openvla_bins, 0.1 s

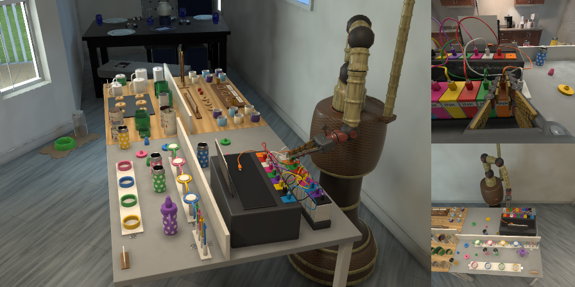R 354 54 1916, -92 38 -5, -24 -47 85, 12. Base. Camera 1102, -1 -88 -47

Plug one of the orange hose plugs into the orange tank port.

128 128 128 128 128 128 47 128 128 128
